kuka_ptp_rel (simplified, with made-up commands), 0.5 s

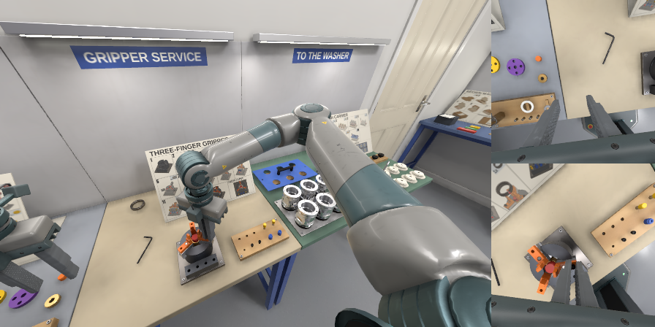R joints 99 25 -99 124 -86 81 -35, 457 -53 105, 0 0 -100, -73 -68 0, 9. L joints 104 61 -95 130 -81 91 -111, 459 296 161, 0 0 -100, 0 -100 0, 54. Torso joints 664. Base. Camera 136 -35 587, 75 -34 -57, -41 -91 0

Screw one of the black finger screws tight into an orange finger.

R: PTP_REL {A1 0.90, A2 -0.33, A3 -1.08, A4 -0.14, A5 0.48, A6 -0.67, A7 56.50}
R: GRIP(0.0)
